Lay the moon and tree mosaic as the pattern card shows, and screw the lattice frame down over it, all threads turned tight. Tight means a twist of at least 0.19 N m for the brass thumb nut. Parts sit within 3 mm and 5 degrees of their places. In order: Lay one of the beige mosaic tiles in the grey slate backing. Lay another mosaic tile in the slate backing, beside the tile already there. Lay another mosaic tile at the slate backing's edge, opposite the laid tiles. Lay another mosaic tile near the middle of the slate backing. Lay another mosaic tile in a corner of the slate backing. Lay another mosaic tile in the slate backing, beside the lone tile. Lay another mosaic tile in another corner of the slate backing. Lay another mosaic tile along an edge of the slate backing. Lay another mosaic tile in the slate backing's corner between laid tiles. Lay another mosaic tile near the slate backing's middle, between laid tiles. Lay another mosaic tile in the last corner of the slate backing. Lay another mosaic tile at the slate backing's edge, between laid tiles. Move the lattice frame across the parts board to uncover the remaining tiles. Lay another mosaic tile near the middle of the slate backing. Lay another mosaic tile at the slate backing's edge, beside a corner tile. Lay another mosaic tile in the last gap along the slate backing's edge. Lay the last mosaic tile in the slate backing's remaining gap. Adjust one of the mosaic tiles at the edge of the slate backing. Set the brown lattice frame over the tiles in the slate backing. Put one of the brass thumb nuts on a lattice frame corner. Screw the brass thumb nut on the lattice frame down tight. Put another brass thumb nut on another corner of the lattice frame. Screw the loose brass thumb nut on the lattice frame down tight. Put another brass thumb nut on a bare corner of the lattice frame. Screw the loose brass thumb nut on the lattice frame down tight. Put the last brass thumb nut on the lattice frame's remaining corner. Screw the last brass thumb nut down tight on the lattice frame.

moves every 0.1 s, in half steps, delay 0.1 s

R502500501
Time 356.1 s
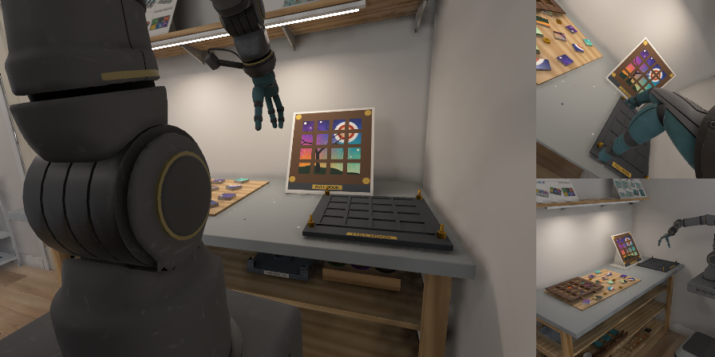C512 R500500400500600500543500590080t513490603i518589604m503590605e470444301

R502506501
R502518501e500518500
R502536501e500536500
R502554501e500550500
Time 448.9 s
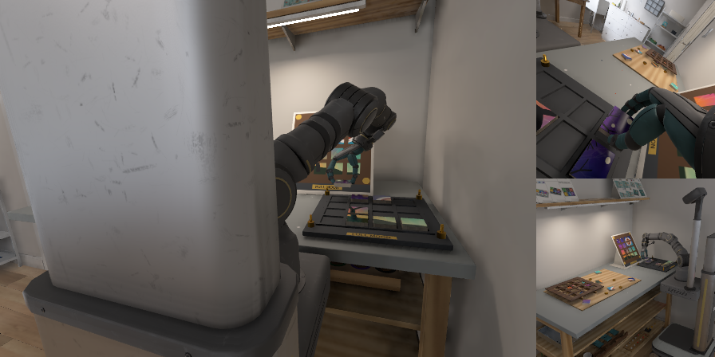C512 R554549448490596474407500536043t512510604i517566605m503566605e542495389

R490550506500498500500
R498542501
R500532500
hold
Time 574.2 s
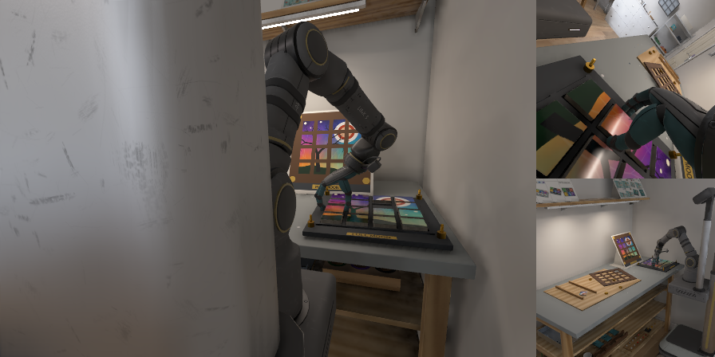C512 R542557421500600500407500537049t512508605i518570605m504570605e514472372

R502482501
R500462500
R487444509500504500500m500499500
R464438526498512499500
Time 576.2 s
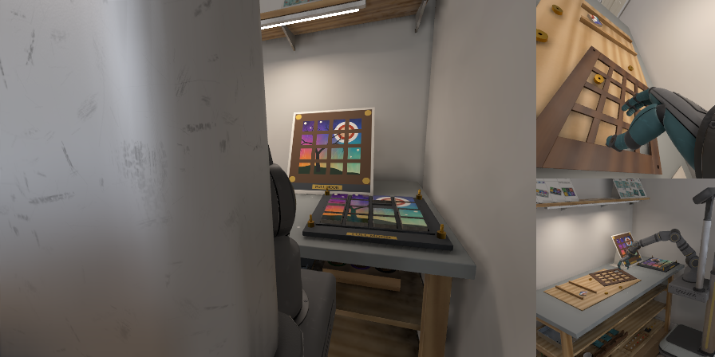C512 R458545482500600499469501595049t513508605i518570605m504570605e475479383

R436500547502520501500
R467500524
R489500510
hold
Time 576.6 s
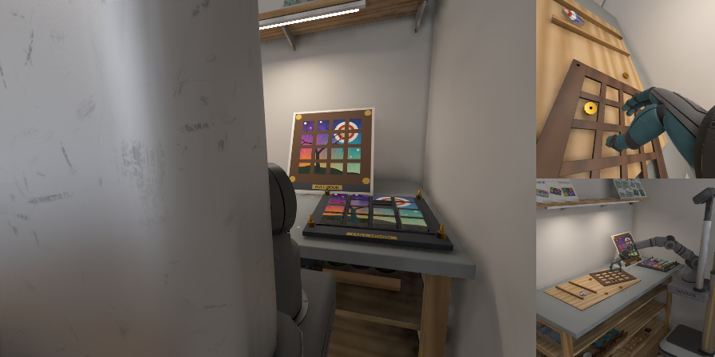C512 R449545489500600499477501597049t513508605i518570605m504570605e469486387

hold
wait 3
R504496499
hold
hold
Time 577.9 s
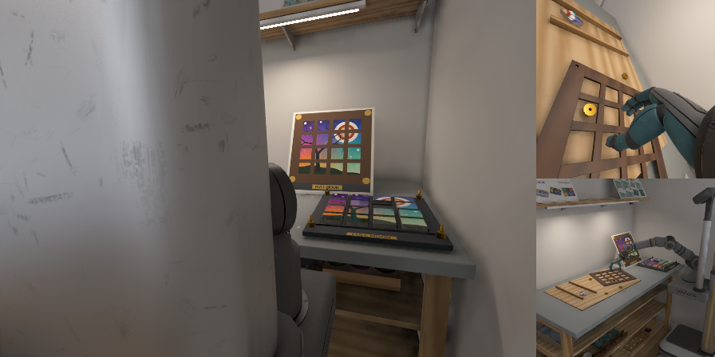C512 R450545489500600500477500597049t513508605i518570605m504570605e469485387

B500526500
B500537500
B500547500
B500555500
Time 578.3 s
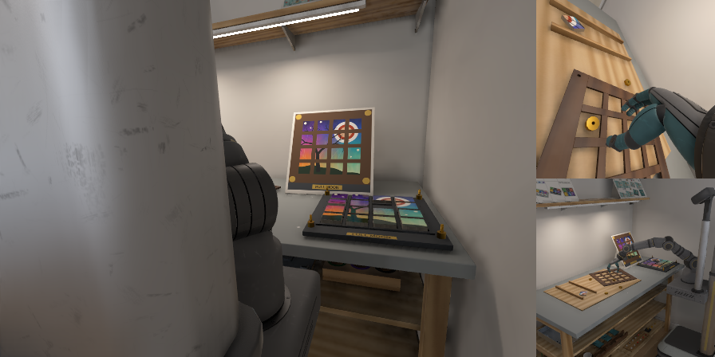C512 R439545493500600500477500597049t513508605i518570605m504570605e456485393

B500562500
B500567500
B500570500
B500571500
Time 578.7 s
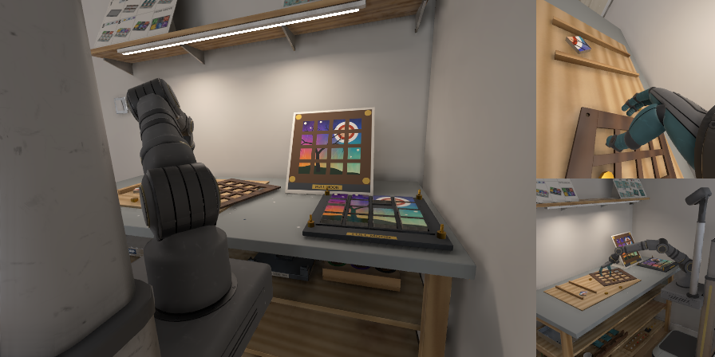C512 R415545503500600500477500597049t513508605i518570605m504570605e431485402

B500571499
B501568499
B501564500
B500558500
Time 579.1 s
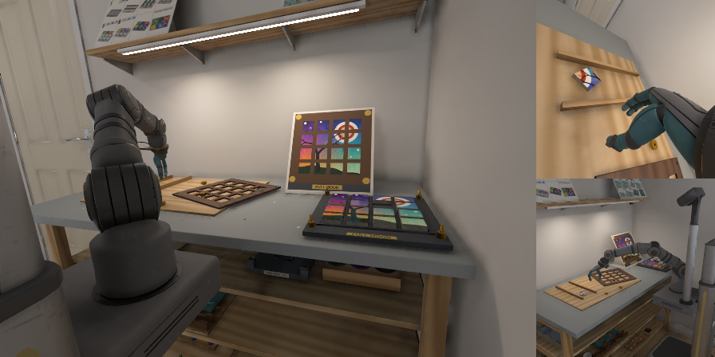C512 R388545513500600500477500597049t513508605i518570605m504570605e405485413

B500550500
B500541500
B500530500
B500519500
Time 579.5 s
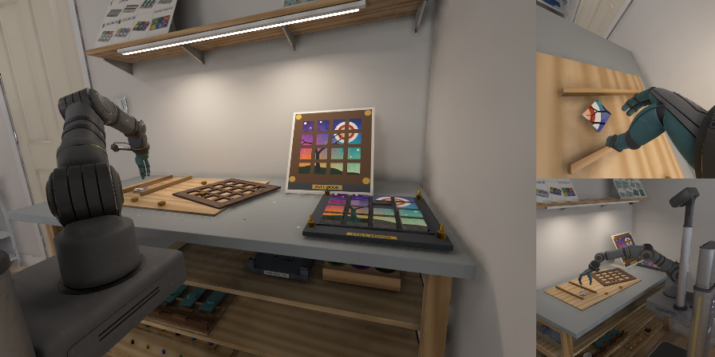C512 R370545521500600500477500597049t513508605i518570605m504570605e389485420

B500509500
hold
hold
hold
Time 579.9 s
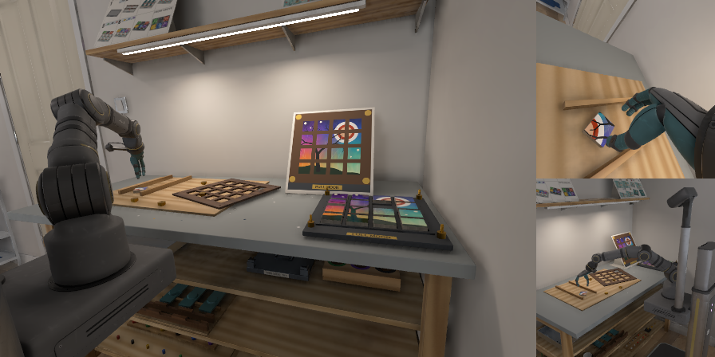C512 R367545522500600500477500597049t513508605i518570605m504570605e387485420

hold
R495518497t500497500i500503500m500503500
R489538493500502500500t500496500i500504500m500505500
R489556495i500504500m500504500
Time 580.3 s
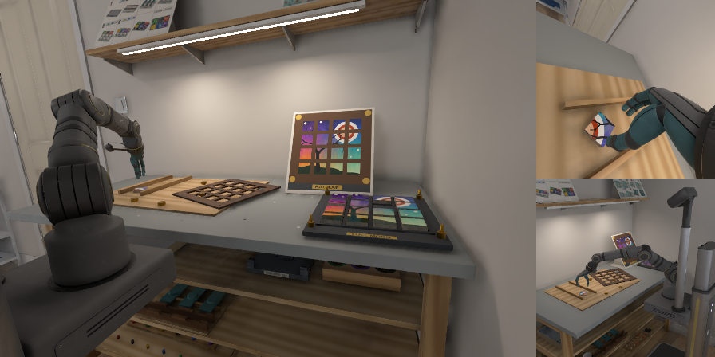C512 R367546522500600500477500597052t513507605i518572605m504572605e386486420

R495556497
R501552498
R502542499
R502526501
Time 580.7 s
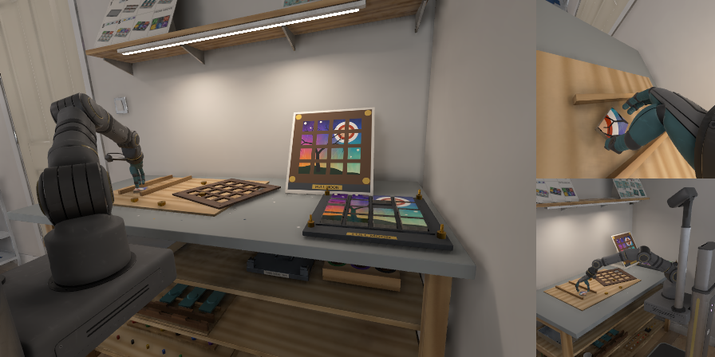C512 R365556521500600499478501598057t513505605i518575605m504574605e385488422

hold
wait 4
R500498500
hold
R500500500
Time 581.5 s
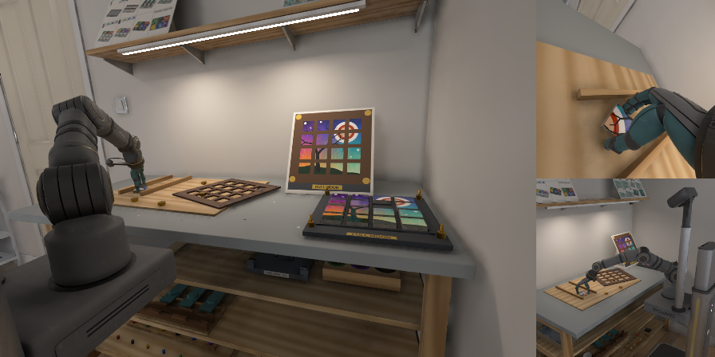C512 R365559521500600500478500598057t513505605i518575605m504574605e385489422

R500500500
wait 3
Rt500504500i500496500m500495500
hold
Rt500504500i500496500m500495500
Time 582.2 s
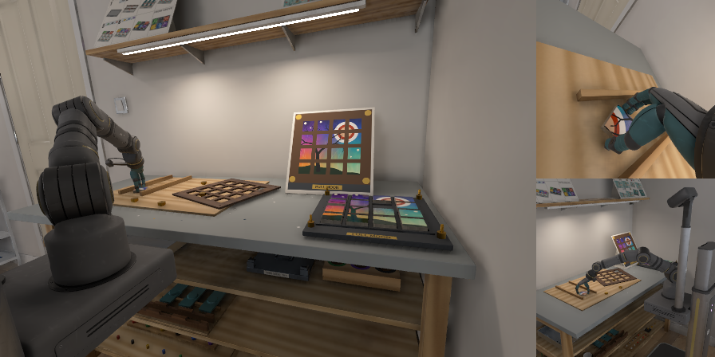C512 R365559521500600500478500598053t513506605i518573605m504572605e385489422

Rt500504500i500496500m500495500
Rt500504500i500495500m500495500
Rt500504500i500495500m500495500
Rt500499500i500495500m500500499
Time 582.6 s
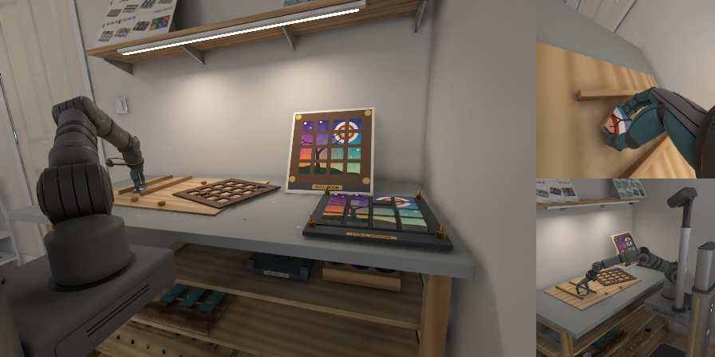C512 R365559521500600500478500598045t513509605i518567606m504567606e385489422

Rt500504500i500498500m500499500
Rt500510499i500496499m500497499
Rt501515498i500494499m500495499
R502486499502500501500t501513498
R502464499t501513498i500492499m500494499
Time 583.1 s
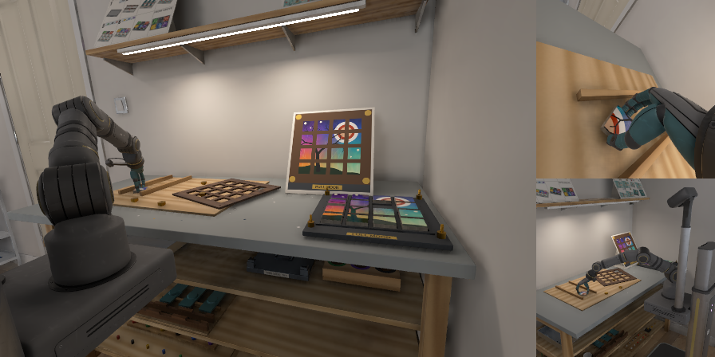C512 R365558521500600500478500598043t513511604i518567605m504567605e385489422

R517438498502512501500
R546422498500534500500
R586430494500564500500
R623456488500590500500
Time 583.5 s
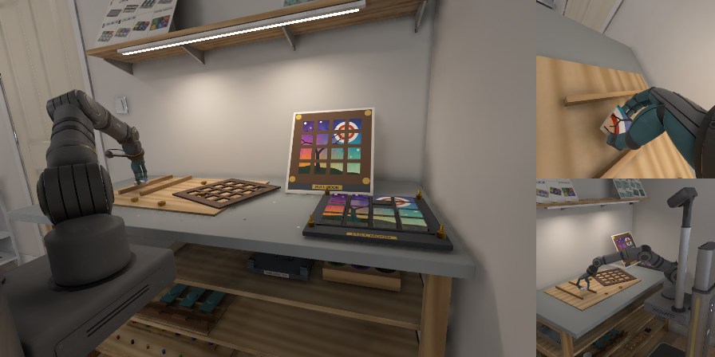C512 R372547521500600500495500600043t513511604i518566605m504567605e384485418

R647480477500608500500
R658492468500616500500e454520486
R657496455501616498500
R653496446501616498500
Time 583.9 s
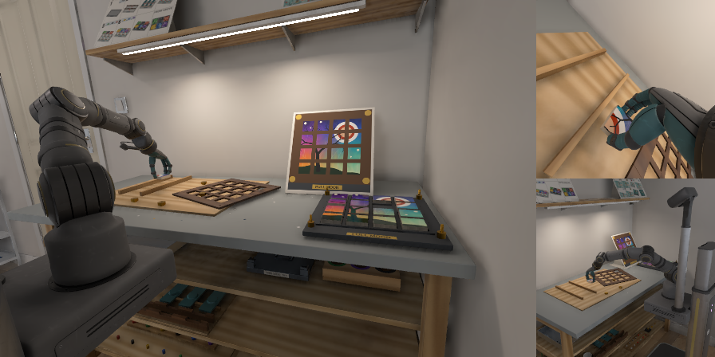C512 R398545515499600500558500582043t513511604i518566605m504567605e377486415

R650498435501616498500
R646500425500616500500
R642500418498616499500
R638500411498616499500
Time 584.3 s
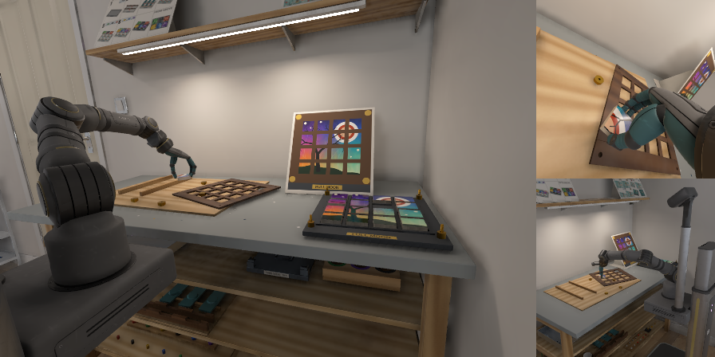C512 R423545503499600501597501525043t513511604i518566605m504567605e376491418

R633500405498616499500
R631500398498616499500e542530544
R626500393498616499500
R623500390498616499500
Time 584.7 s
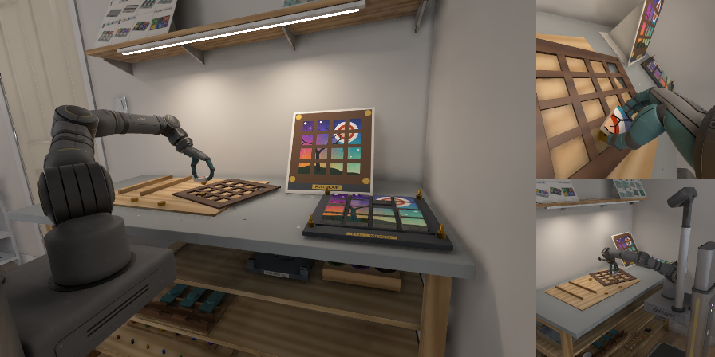C512 R445545486500600501590501457043t513511604i518566605m504567605e382495425

R621502388498614499500
R621502388498612501500
R619502387498610501500
R619500387498606501500
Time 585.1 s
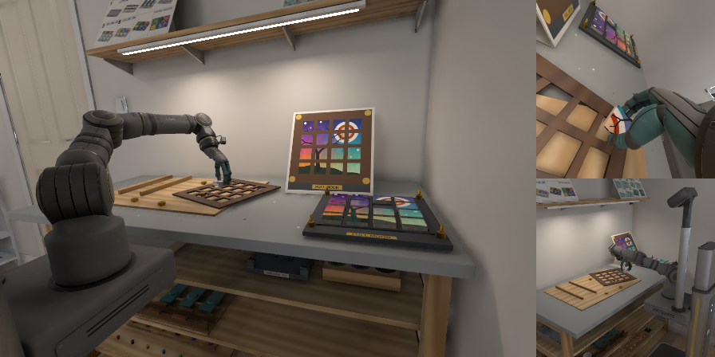C512 R466545466500600501542501409043t513511604i518566605m504567605e398498432

R619500387498602499500e621520518
R619500389500596500500e630522508
R606500400500586500500
R586500418499568502500e610506482
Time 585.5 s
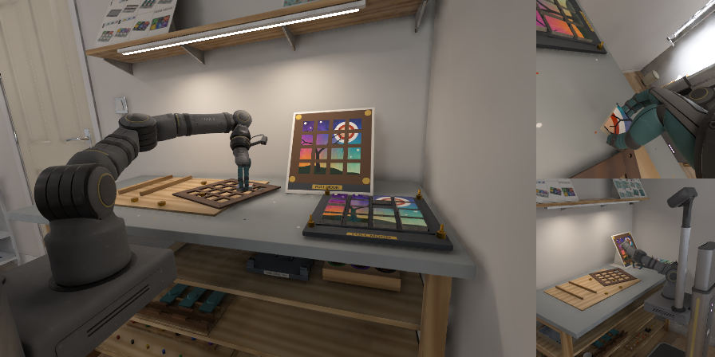C512 R486545447500600501484501401043t513511604i518566605m504567605e420501434

R559500443500546500500e578496480
R531498471
hold
R501498498
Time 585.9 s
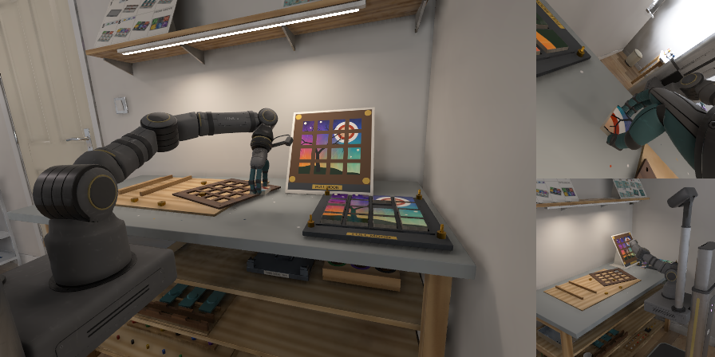C512 R493545439500600501464501407043t513511604i518566605m504567605e430501431

R500500500500500500500
hold
B500498500
B502490500
B504479500
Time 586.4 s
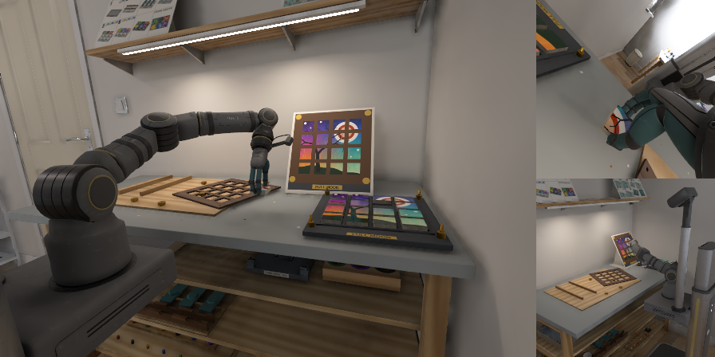C512 R494545439501600500464501407043t513511604i518566605m504567605e431501430

B506467500
B507457500
B509449500
B511442500
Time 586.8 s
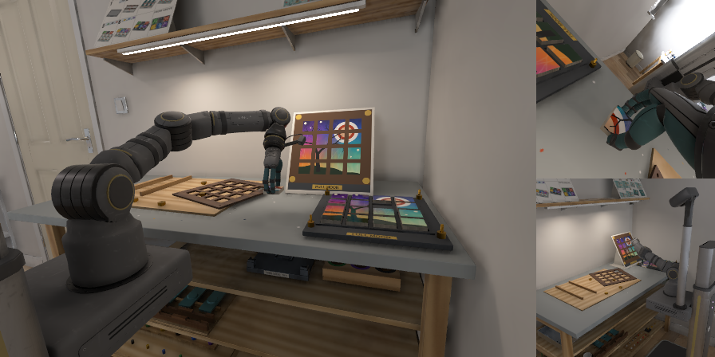C512 R508545436500600500464501407043t513511604i518566605m504567605e447501427

B512436501
B512432501
B512430500
B512430500
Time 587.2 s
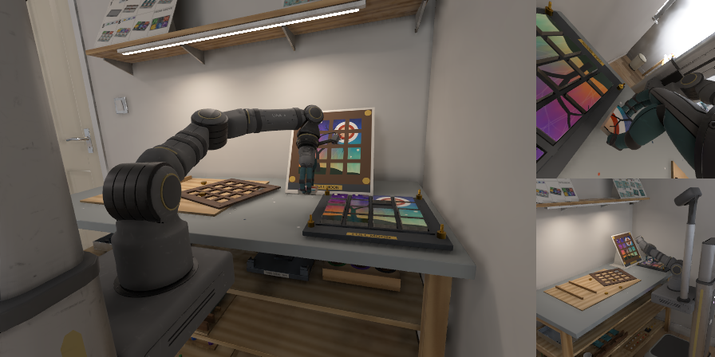C512 R535545431500600501464501407043t513511604i518566605m504567605e474501422

B512433500
B511438500
B510444500
B509452500
